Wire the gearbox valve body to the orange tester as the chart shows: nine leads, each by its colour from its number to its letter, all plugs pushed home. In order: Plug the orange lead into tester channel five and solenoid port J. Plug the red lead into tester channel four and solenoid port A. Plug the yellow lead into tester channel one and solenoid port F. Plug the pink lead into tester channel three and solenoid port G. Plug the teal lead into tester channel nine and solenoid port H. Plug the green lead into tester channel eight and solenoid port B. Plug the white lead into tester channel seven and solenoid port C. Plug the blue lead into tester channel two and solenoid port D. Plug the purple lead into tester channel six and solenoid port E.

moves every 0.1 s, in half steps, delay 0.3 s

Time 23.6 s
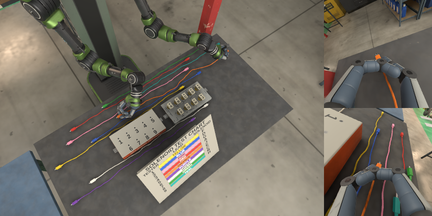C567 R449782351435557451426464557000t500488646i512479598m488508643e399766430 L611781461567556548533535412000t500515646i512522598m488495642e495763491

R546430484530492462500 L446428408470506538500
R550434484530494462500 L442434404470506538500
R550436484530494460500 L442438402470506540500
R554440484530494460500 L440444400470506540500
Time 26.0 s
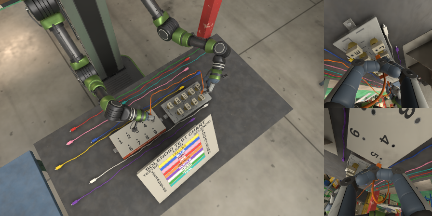C567 R490768344538588528410528533000t500488646i512479598m488508643e404752400 L567766382466588467511468406000t500515646i512522598m488495642e516741469

hold
hold
hold
hold
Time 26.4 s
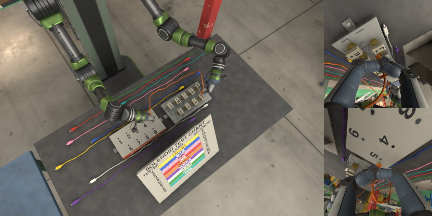C567 R490768343539588528410529533000t500488646i512479598m488508643e404752400 L567767382466588466511468406000t500515646i512522598m488495642e516741469

R498502502498500498500 L498500496506500504500
R498506502496500494500 L498502494512500508500
R498510502 L498506492512500508500
R498512502496500496500 L498510496508500504500
R498514502 L496514498
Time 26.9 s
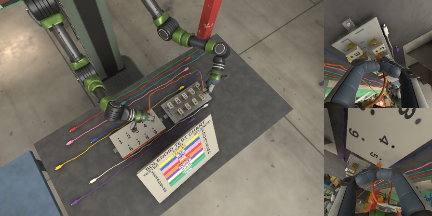C567 R490768343539588528410529533000t500488646i512479598m488508643e404752400 L567767382465588467511469406000t500515646i512522598m488495642e516741469

R498514504 L498514500
R498514504 L498512502
R498512502 L496512502
R500510502
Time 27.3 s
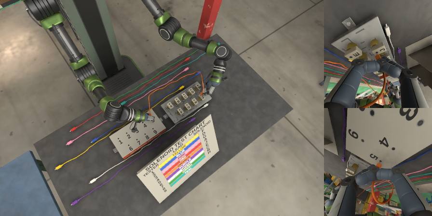C567 R490770344541588526411532532000t500488646i512479598m488508643e403754401 L567769381462588471512474404000t500515646i512522598m488495642e518738466

L496510500
hold
hold
hold
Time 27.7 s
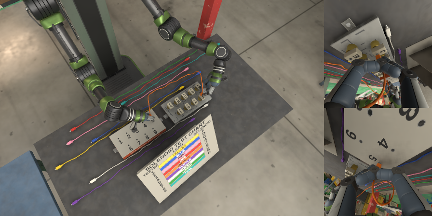C567 R490772344541587526411532532000t500488646i512479598m488508643e402754402 L567770381463588471512474404000t500516646i512522598m488495641e517738466

Lt500482494
hold
hold
hold
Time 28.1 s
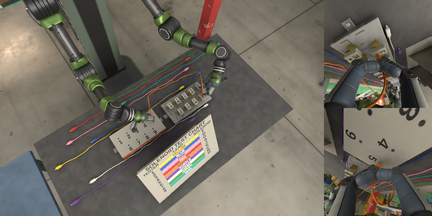C567 R490772344541587526411532532000t500488646i512479598m488508643e402754402 L567770381462588471512474404000t500516646i512522598m488495641e518738466

Rt500499500 Lm500517490
hold
Lt500485494
Rt500506498
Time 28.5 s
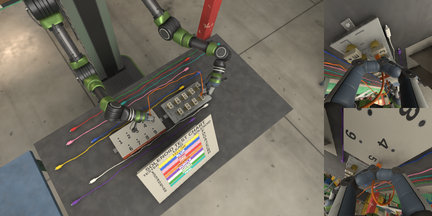C567 R490772344541587526411532532000t500488646i512479598m488508643e402754402 L567770381463588471512474404000t500513646i512522598m488493642e518738466

Rt500511496
Rt500515495
hold
hold
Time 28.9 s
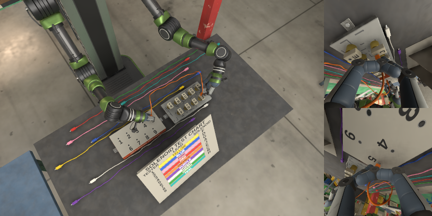C567 R490772344541588526411532532000t500482647i512479598m488504642e402754402 L567770381463588471512474404000t500513646i512522598m488493642e518738466

Rt500505499
Rt500507498
R496508502502500498500t500509497 L496508500502500498500
R494514504506500494500t500513496 L494512498504500494500
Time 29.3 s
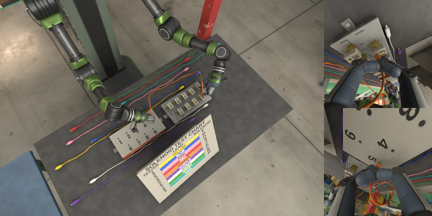C567 R490772344541588526411532532000t500485646i512479598m488506642e402754402 L567770381463588471512474404000t500513646i512522598m488493642e518738466

R492520504508500494500t500515494 L494516496506500494500
R494524504t500517493 L494522496
R496524504504500498500 L496522498
hold
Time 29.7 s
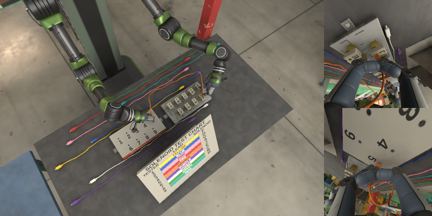C567 R490772344542587527411533532000t500485647i512479598m488506642e402754402 L567770381463588471512474404000t500513646i512522598m488493642e517738466

R498514504t500503500 L496514500
R498508504t500504499 L496510500
R498506504t500506498 L496508500
Rt500512496
